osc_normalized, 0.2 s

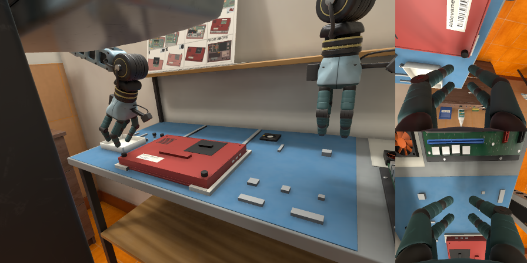R 368 -228 927, 0 0 -100, -100 0 0, 26, tips 19 -21 131, 19 21 131, -19 21 131, -19 -21 131. L 233 312 891, -8 46 -89, -98 -17 -1, 24, tips 18 20 131, 19 -20 131, -19 -20 131, -19 20 131. Base. Camera -114 -250 1073, 76 57 -30, 57 -81 -11

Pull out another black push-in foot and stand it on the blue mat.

[0.000, 0.000, 0.000, 0.000, 0.000, 0.000, 0.53, 0.000, 0.000, 0.000, 0.000, 0.000, 0.000, 0.000, 0.000, 0.000, 0.000, 0.000, 0.000, -0.005, -0.001, -0.010, 0.000, 0.000, 0.000, 0.57, 0.000, 0.000, 0.000, 0.000, 0.000, 0.000, 0.000, 0.000, 0.000, 0.000, 0.000, 0.000, 0.000, 0.000, 0.000]
